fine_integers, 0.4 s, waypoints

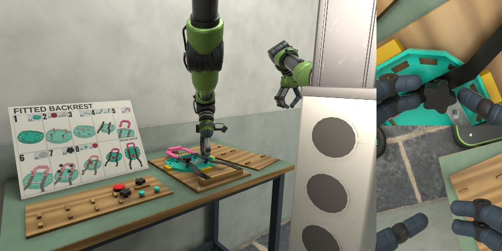R 307 -426 231, 0 0 -100, 15 99 0, 23, tips 0 -20 129, 12 20 131, -12 20 131. L 437 -81 45, 1 0 -100, -83 55 -1, 37, tips 0 28 130, 12 -27 131, -12 -26 131. Base. Camera -286 511 355, 80 -56 -19, -57 -82 0
30729,-42609,23104,2338,31307,-58,2346,0,-2045,12912,1151,2010,13094,-1151,2012,13079,43656,-8083,4490,-14826,27618,-61,3743,0,2797,12980,1152,-2678,13072,-1151,-2634,13064,0,0,0

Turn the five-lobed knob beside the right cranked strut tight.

30704,-42607,23095,2338,31300,-72,2314,0,-1945,12902,1151,1942,13092,-1151,1944,13077,43656,-8083,4490,-26939,16158,3,3793,0,2790,12987,1151,-2746,13090,-1152,-2623,13073,1,-21,-2
